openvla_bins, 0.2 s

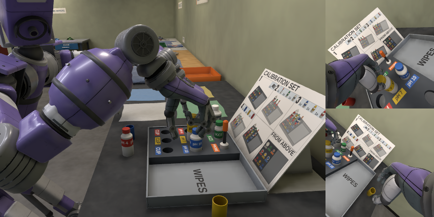R 56 52 549, 3 93 36, 98 -10 19, 44, tips 15 17 124, 24 76 125, 6 76 125, -10 40 66. L 111 23 900, 3 93 36, -98 -5 21, 20, tips 14 -29 125, 24 -64 125, 6 -63 126, -10 -43 55. Base. Camera 480, -3 -93 -36

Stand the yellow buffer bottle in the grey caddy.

128 128 128 128 128 128 116 128 128 128 128 128 128 128 128 128 128 128 128 128 133 130 128 128 128 13 128 128 128 128 128 128 128 128 128 128 128 128 128 128 128
